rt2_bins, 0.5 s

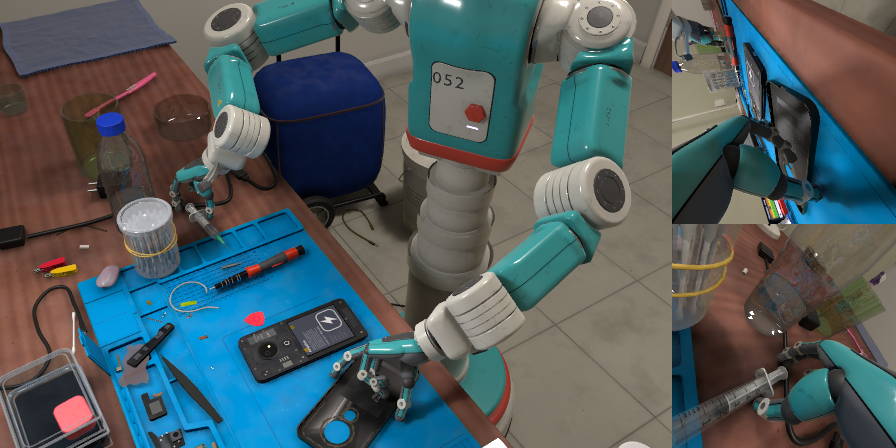R 330 -313 15, 14 0 -99, 1 -100 0, 41, tips 10 5 82, 15 56 83, 4 57 83, -7 27 44, -14 25 39. L 499 56 8, 63 -8 -77, 23 97 9, 48, tips 10 3 82, 13 -23 71, 2 -86 79, -6 -20 52, -12 -21 48. Camera 867 194 608, -67 -34 -66, -45 89 0

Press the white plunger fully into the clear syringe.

0 128 128 128 128 128 128 87 128 128 128 128 128 128 128 128 128 128 128 128 128 128 128 127 128 126 128 128 128 65 129 128 128 128 128 128 128 127 128 128 128 128 128 128 128
